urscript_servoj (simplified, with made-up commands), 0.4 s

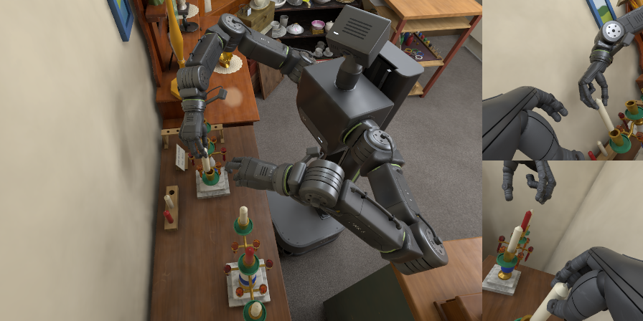R joints 120 26 -104 84 133 -41 -2, 545 51 353, -7 34 -94, 57 79 24, 13, tips 13 23 104, 21 48 106, 5 50 105, -9 36 47, -18 35 43. L joints 101 69 -63 108 112 -59 12, 485 200 422, 18 -45 -87, -74 52 -43, 50, tips 13 -8 105, 20 -71 106, 6 -71 105, -8 -34 56, -18 -33 50. Torso joints 629. Base. Camera 619 512 951, -22 -54 -81, -93 38 0
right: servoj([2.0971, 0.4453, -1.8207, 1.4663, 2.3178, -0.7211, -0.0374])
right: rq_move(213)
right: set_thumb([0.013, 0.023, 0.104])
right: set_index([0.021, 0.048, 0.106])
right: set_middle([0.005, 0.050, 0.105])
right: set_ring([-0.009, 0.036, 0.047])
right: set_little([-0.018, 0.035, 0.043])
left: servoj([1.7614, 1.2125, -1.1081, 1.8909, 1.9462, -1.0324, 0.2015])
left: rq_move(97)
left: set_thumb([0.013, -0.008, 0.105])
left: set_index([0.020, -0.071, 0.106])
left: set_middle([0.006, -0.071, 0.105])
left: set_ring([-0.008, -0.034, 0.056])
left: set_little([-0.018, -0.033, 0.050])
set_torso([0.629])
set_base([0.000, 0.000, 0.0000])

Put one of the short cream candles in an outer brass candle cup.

right: servoj([2.0998, 0.4259, -1.8612, 1.4982, 2.2896, -0.7002, -0.0034])
right: rq_move(255)
right: set_thumb([0.014, 0.036, 0.101])
right: set_index([0.019, 0.042, 0.104])
right: set_middle([0.005, 0.045, 0.103])
right: set_ring([-0.008, 0.035, 0.047])
left: servoj([1.7603, 1.2126, -1.1090, 1.8923, 1.9445, -1.0306, 0.2017])
set_base([0.000, 0.000, -0.0002])
